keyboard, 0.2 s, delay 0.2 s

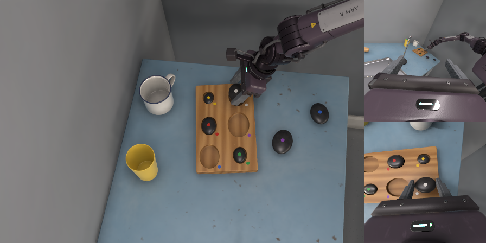R 11 1146 641, -48 88 0, 1 0 100, 56. L 241 869 -178, -39 7 92, 85 -35 39, 110. Camera 1196, -11 89 43, 99 12 0

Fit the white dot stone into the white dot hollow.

R> f5 x3
